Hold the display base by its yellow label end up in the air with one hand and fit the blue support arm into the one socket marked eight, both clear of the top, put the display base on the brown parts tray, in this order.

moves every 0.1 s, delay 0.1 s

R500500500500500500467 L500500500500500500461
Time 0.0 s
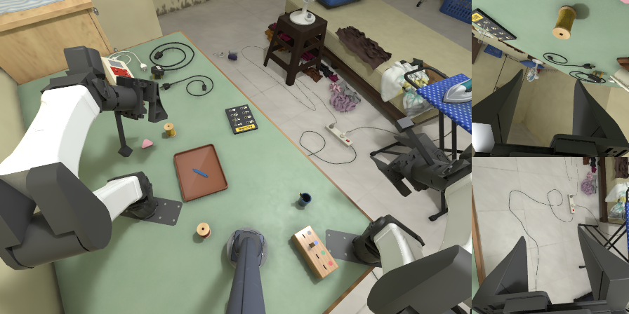C558 R597619333499573569573454550075 L440617361537565566408513538075

R495498503502497497500 L505500503501503500500
R488495508505491492500 L513500507503509501500
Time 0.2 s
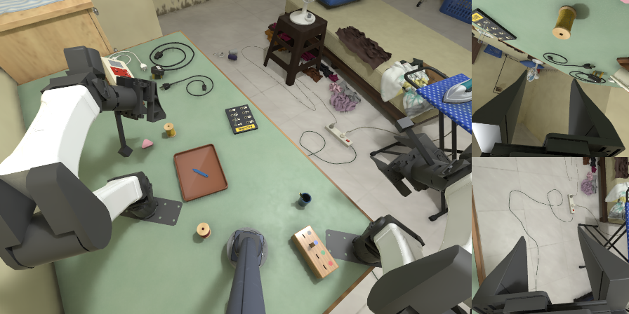C558 R597619333499573569573454551064 L440617361537565566408513538052

R472490515510482486500 L525498512505516502500
R455484523514473482500 L537497518508524503500
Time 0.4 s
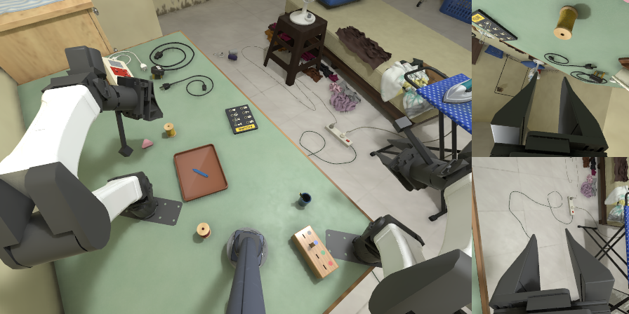C558 R595619334497571570570451553042 L441617361539565565410513541036

R440480530518466481500 L545496521510528503500
R432476536520463481500 L549495521511531503500
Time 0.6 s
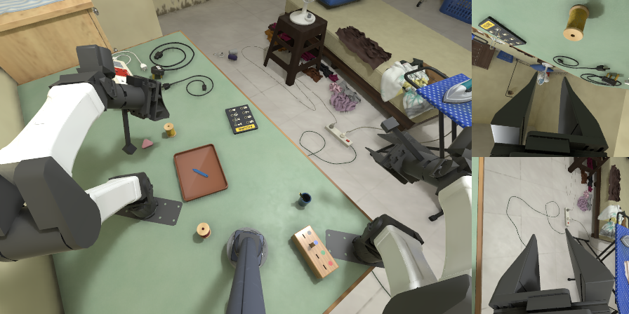C558 R587616337491567573557443559042 L447618362545565561415512551036

R430475537522463482500 L550494521512531502500
R429475536524463483500 L551493521512532501500
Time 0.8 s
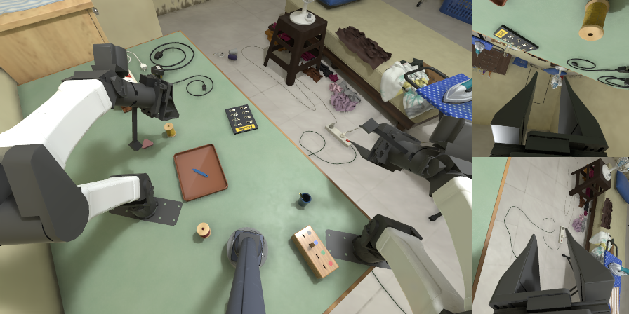C558 R575613341479562575539435565042 L454620364553565554423510563036

R427474534526462485500 L552493521512532500500
R424471532529460488500 L553494520512532500500
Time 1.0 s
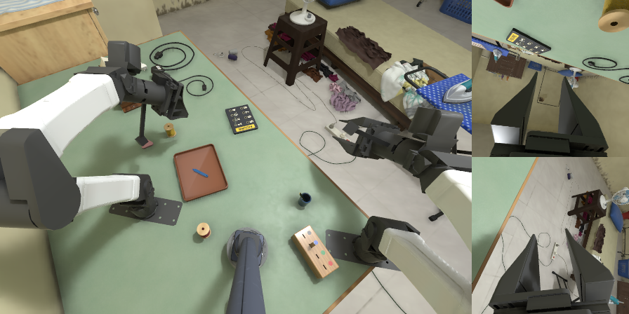C558 R564613344467559574523429566042 L461620366560564548433508574036

R422468532531459490500 L553495519512532499500
R422468531531459493500 L552496518511531499500
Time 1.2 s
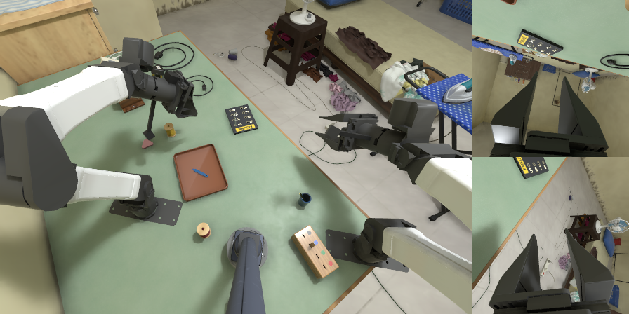C558 R552612347455555571506423563042 L468621368566563540444506583036

R429472527528464496500 L547497517510528498500
R441476522523470498500 L539497515508523498500
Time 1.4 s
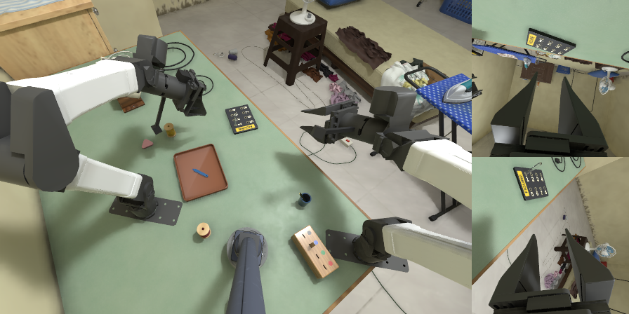C558 R541610351443549566492417555042 L475621369571563532457503590036

R458482515517479499500 L528497511506516498500
R475486509511488500500
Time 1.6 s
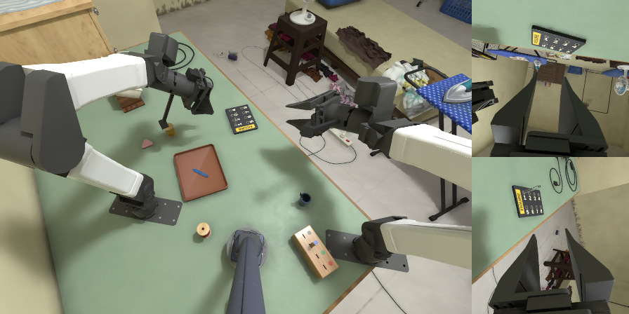C558 R532608354435544561484413546042 L481622371574562526466501594036

R488489505507494500500
R494491503
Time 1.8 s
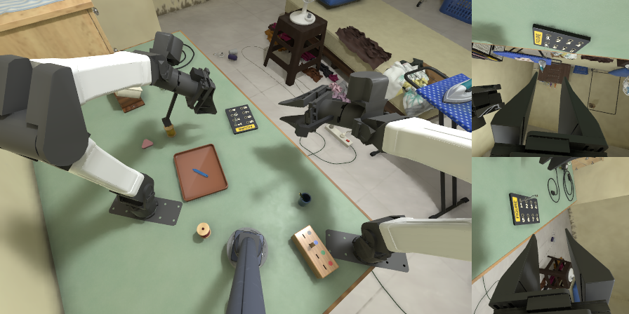C558 R529607355432542560481411542042 L483622372575562523470501595036

hold
hold
L515506509503498499500
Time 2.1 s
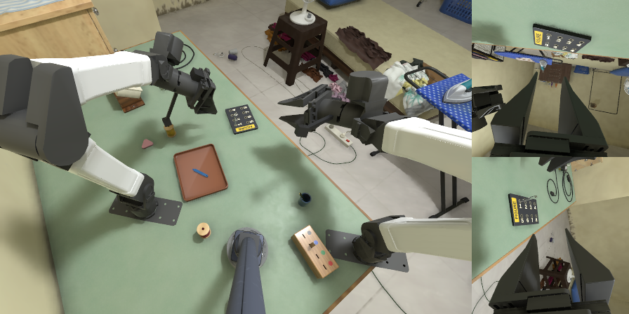C558 R529607355432542560481411541042 L483622372575561523470500596036

L526519514503495499500
L537531514
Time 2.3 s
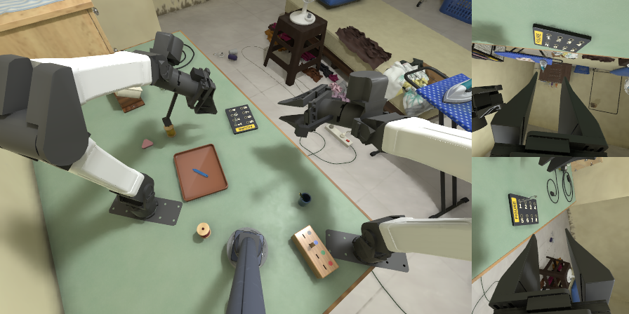C558 R529607355432542560481411541042 L483622372576561523471500596036

L540541511500494500500
L538536512499495501500
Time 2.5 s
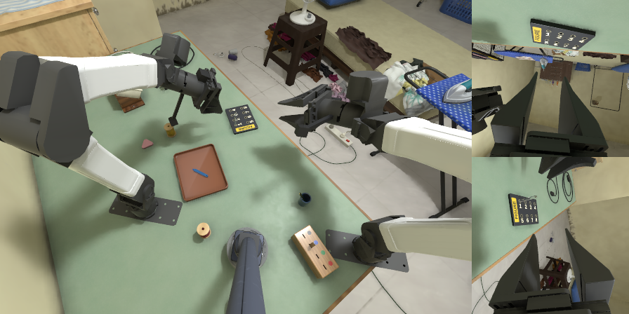C558 R529607355431542560481411541042 L488625373576560524471498596036

L535522515501496500500
L530511516
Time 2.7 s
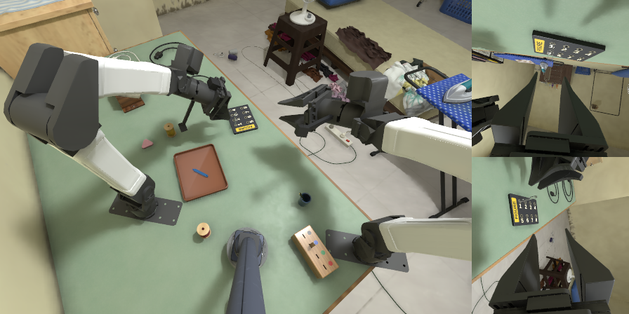C558 R529607355431542560481411541042 L494632373575562523471501596036

L523504514503497499500
L517499514503498498500
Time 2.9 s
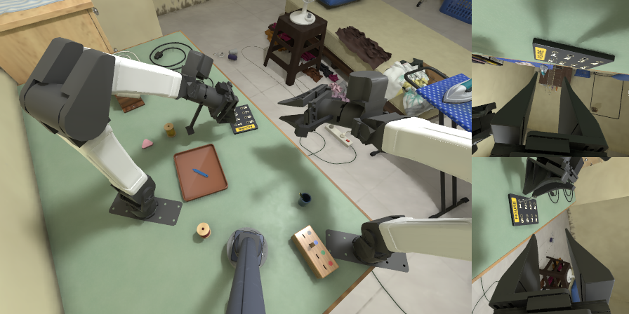C558 R529607355431542560481411541042 L498636373575563522470502595036

L511496512
L507497509
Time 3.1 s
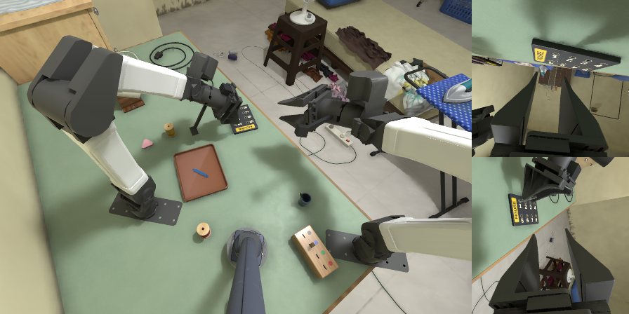C558 R529607355431542560481411541042 L501637374575562523470501595036

L505497507
hold
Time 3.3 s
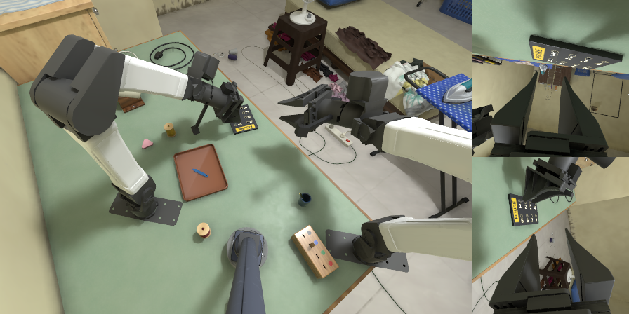C558 R529607355431542560481411541042 L501636375575562523470500595036

L504498506501499500500
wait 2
L504498505501499500464
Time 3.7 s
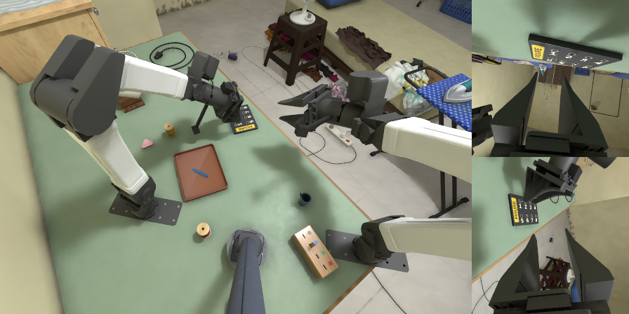C558 R529607355431542560481411541042 L501636375575561524470500595036

hold
hold
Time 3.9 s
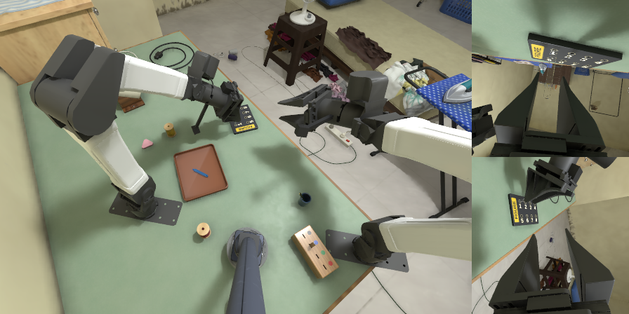C558 R529607355431542560481411541042 L502636375575561524470500595020

hold
hold
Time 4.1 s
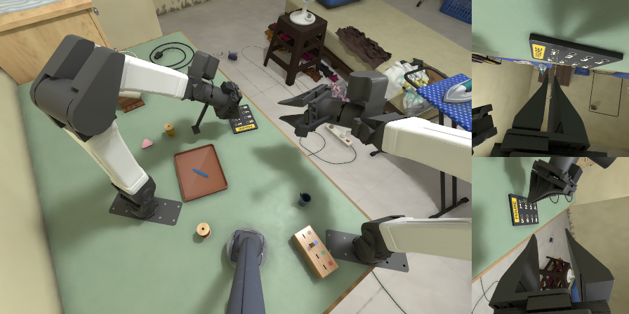C558 R529607355431542560481411541042 L502636375575561524470500595007

hold
L506485498497499497500
L510471491492499495500
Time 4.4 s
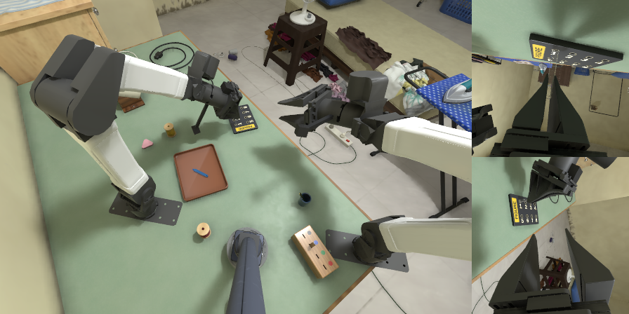C558 R529607355431542560481411541042 L502636375575561524470500595007

L518456482482498490500
L528444474474497485500
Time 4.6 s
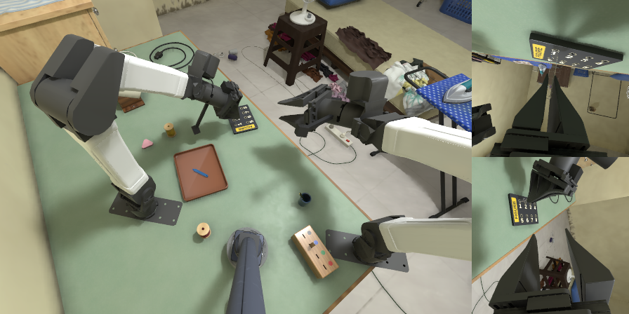C558 R529607355431542560481411541042 L502635375575562523468503595007

L537442469468496483500
L542448467465496484500
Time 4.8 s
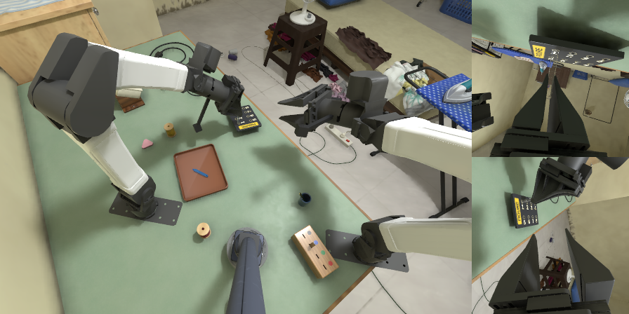C558 R529607355431542560481411541042 L505629373578560519467514593007

L538458470468498487500
L531467476475499490500
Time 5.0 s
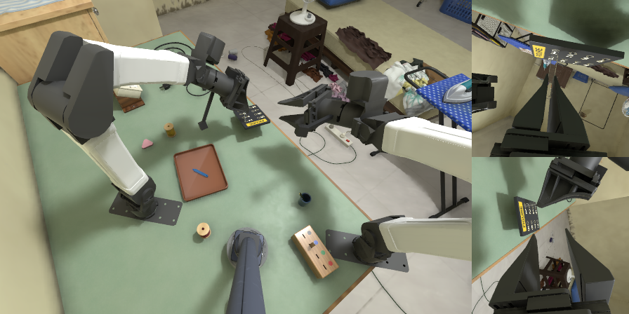C558 R529607355431542560481411541042 L511622369582556512467529590007

L520480485483500494500
L512490491490501497500
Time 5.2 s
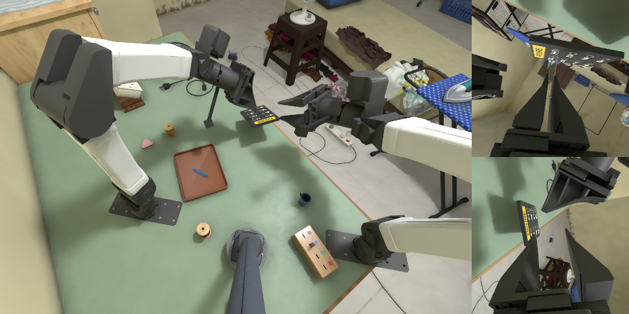C558 R529607355431542560481411541042 L515617366585553507468539586007

L507494495494501498500
hold
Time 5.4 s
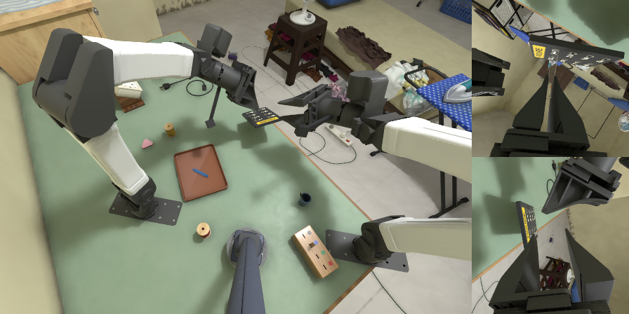C558 R529607355431542560481411541042 L516616365585553505468543584007

hold
hold
R499505502501499503500
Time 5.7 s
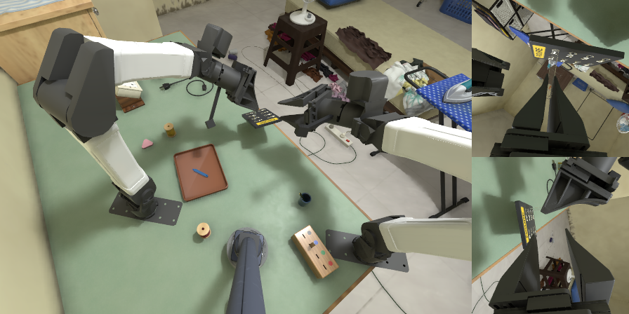C558 R529607355431542560481411541042 L516616365585553505467544584007

R502518501499500505500
R504534500497500507500
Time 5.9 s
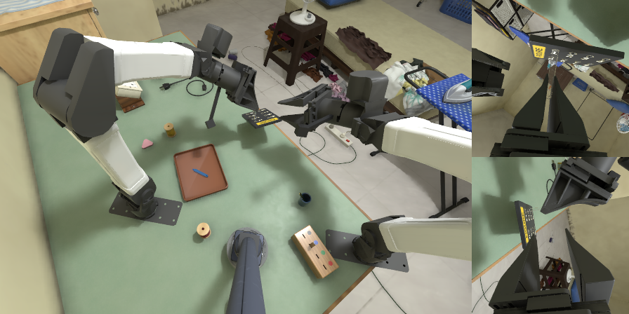C558 R529606355431541560482410540042 L516616365585553505467544584007

R504548499494501507500
R500544508494501505500
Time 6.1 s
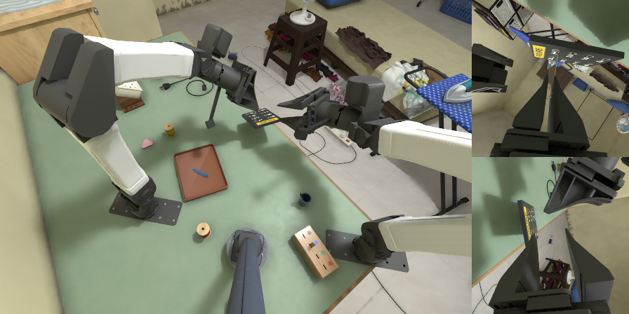C558 R529612355431541560484411542042 L516616365585553505467544584007

R493528520499502503500
R488513530
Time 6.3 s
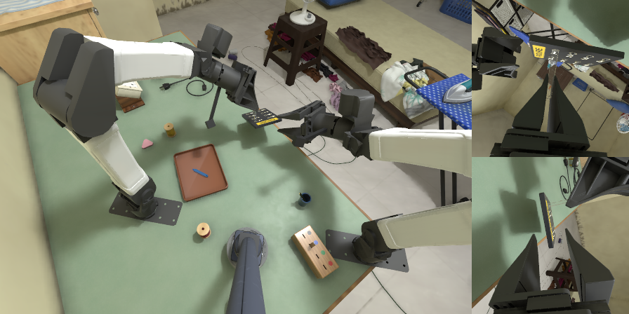C558 R530621355431545557485414549042 L516616365585553505467544584007

R487507533505501502500
R487504533
